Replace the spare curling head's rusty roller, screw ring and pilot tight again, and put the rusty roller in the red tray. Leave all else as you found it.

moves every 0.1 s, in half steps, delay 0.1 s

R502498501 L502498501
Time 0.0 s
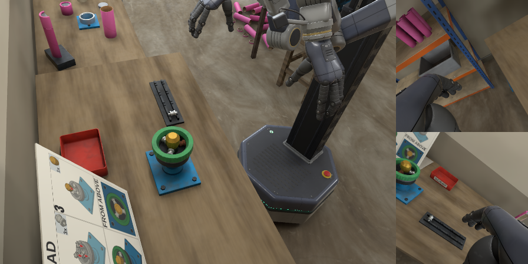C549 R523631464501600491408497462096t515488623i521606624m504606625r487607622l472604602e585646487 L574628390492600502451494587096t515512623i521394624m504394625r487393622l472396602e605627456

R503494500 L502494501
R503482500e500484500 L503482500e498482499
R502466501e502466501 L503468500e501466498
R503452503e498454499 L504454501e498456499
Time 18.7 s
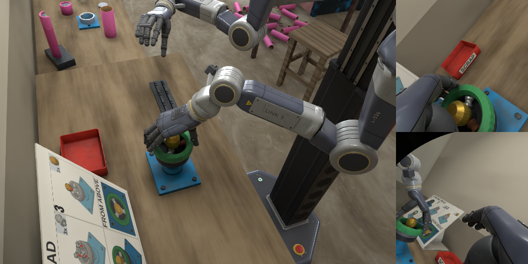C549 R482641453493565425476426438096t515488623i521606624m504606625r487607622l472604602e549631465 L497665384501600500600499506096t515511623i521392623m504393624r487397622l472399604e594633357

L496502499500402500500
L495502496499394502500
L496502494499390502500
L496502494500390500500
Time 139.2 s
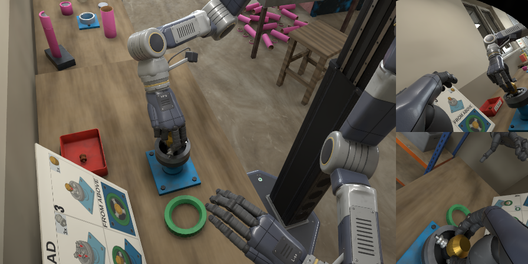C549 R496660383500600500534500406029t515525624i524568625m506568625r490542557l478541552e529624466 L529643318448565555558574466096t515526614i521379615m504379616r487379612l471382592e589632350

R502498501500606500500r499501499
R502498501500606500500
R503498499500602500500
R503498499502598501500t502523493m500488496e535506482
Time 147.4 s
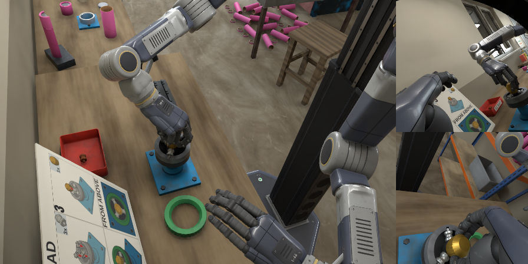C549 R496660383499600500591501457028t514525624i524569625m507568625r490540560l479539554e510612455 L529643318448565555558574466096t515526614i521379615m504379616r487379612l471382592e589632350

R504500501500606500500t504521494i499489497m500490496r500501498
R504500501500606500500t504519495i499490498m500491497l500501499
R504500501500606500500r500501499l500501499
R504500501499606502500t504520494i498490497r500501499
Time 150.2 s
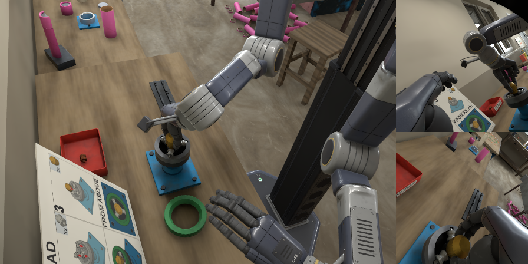C549 R496660383500600500463500593029t513524624i524568625m506568625r490543556l478542551e551621420 L529643318448565555558574466096t515526614i521379615m504379616r487379612l471382592e589632350

Rt503511498i499495499m500496499
Rt499500500i501500500m500501500
Rt499498500i500501500m500502500
R500498500501496498500t500497500i500503500m500503500
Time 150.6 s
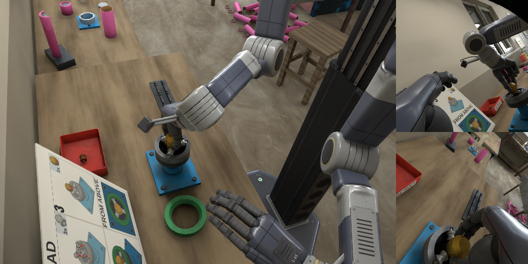C549 R496660383499600500464500593030t514523624i523569626m506568625r490543556l478542551e551621420 L529643318448565555558574466096t515526614i521379615m504379616r487379612l471382592e589632350

R502500501501484498500t500497500i500504500m500504500
R504500501500464500500t501496500i500506500m500505500r500498502l500499502
R506498502500438500500t501497500i500504500r500497504l500499503
R504498501500412500500r500498507l501498506
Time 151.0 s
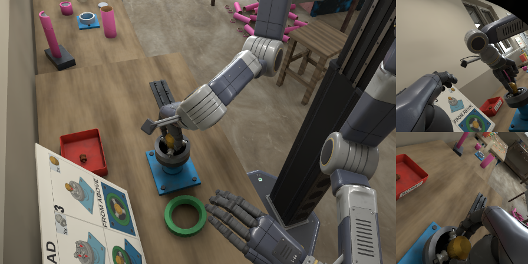C549 R495660383500600500452500588038t513519624i524573626m506573625r490543556l478542551e552623423 L528643318448565555558574466096t515526614i521379615m504379616r487379612l471382592e589632350

R503500503500398500500t501500500r500500505l501499504
R501500503500394500500r500500503
R501500503500394500500r500500502l500500502
R501500503499394502500r500500502
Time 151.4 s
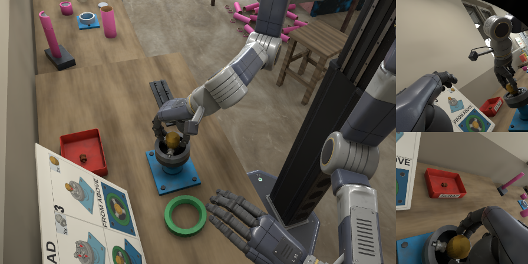C549 R496660383500600500406500534042t514518624i524575626m506575625r490541563l478540556e556630441 L529643318448565555558574466096t515526614i521379615m504379616r487379612l471382592e589632350

R502498501497396501500r500500502
R501498503498402499500r500500502l500500501
R501498503500406500500
R499500502499406502500l501500501
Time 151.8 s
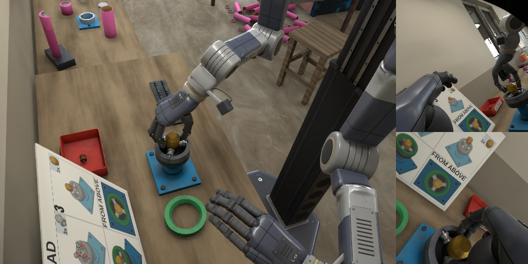C549 R496660383500600500409501458042t515518624i524575626m506575625r490541565l478540558e561633456 L529643318448565555558574466096t515526614i521379615m504379616r487379612l471382592e588632350

R499500504498406499500
R499500502498406499500
R499500502498404499500l500499501
R499500502500400500500
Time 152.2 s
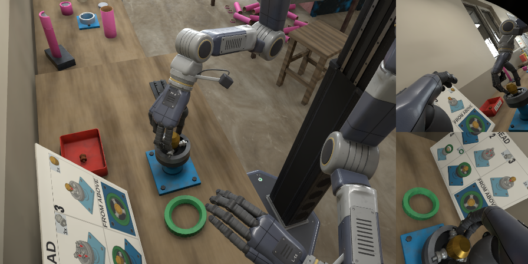C549 R496660383500600501458500409042t515518624i524575626m506575625r490541566l479540559e560633455 L529643318448565555558574466096t515526614i521379615m504379616r487379612l471382592e589632350

R499498502500396500500e435484436
R501498503500394500500
R502498501501394498500m501501500
R501498503501394498500
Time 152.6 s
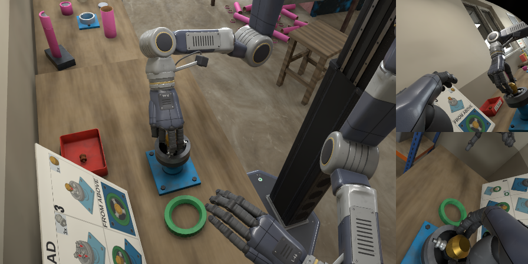C549 R496660383499600500533500406042t515518624i524575626m506575625r490541566l479539560e547629443 L529643318448565555558574466096t515526614i521379615m504379616r487379612l471382592e589632350

R501498503500396500500
R501498503500410500500
R501498503500428500500
R501498503500438500500
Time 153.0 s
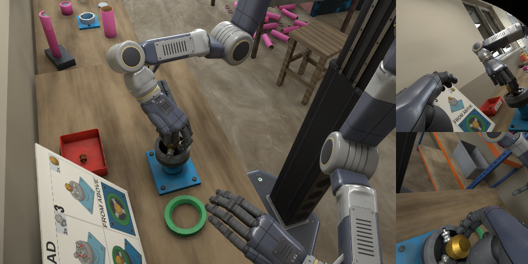C549 R496660382500600500588500453042t515518624i524575626m507576625r490541566l479539560e531622434 L528643318448565555558574466096t515526614i521379615m504379616r487379612l471382592e589632350

R502498501500438500500e443468500
R502498501500436500500e430460514
R500500506500434500500e433452511
R501500504500430500500e440446497
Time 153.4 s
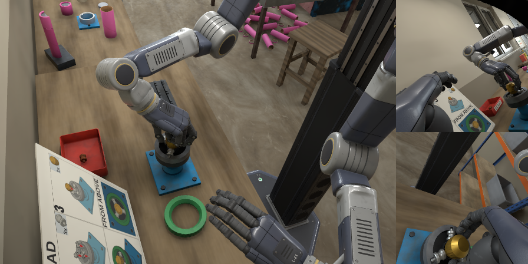C549 R496660382500600500600500500042t515518624i524575626m507576625r490541566l479539560e520614434 L529643318448565555558574466096t515526614i521379615m504379616r487379612l471382592e589632350

R501500503500418500500e446440484
R501500503500412500500e458440475
R501498503500422500500e473452474
R503498503500440500500e486468480
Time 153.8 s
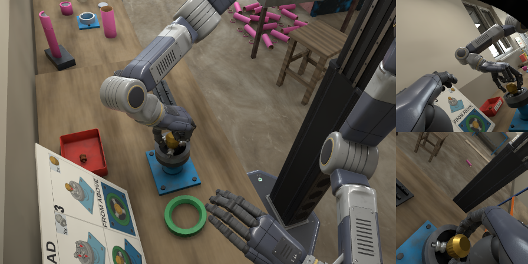C549 R496660382500600500582500557042t515518624i524575626m507576625r490541566l479539560e508602431 L529643318448565555558574466096t515526614i521379615m504379616r487379612l471382592e589632350

R503498505500466500500
hold
R501500503
hold
